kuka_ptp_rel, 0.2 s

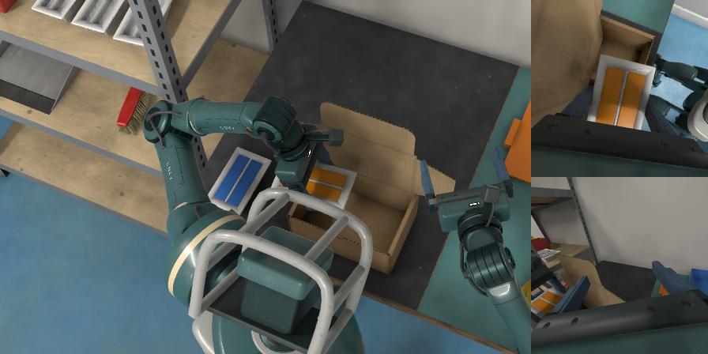R joints 59 23 -30 129 -129 70 20, 450 -2 313, 62 77 -14, 79 -61 8, 110. L joints 70 63 -33 136 -70 103 8, 309 203 176, 15 -31 -94, -91 -42 0, 83. Torso joints 264. Base. Camera -221 -394 1599, 29 42 -86, 71 -70 -10

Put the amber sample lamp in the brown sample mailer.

R: PTP_REL {A1 -0.19, A2 0.02, A3 -0.06, A4 0.10, A5 -0.14, A6 -0.09, A7 -0.02}
L: PTP_REL {A1 2.31, A2 -6.81, A3 -7.34, A4 -2.89, A5 -5.22, A6 -1.31, A7 -1.06}
L: GRIP(73.0)
SET_torso({t1 1.2})
